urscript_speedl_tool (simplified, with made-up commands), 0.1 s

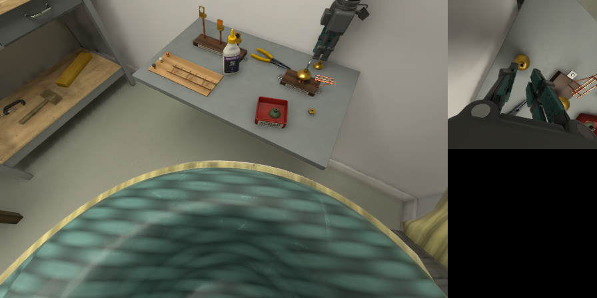R 363 437 633, -1 100 0, -25 0 -97, 28. Base. Camera 505, 0 89 46, 100 0 0

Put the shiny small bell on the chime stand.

speedl(in_tool([0.004, 0.002, 0.008, 0.00, 0.00, 0.00]), a=5)
rq_move(192)
set_base([0.000, 0.000, 0.00])
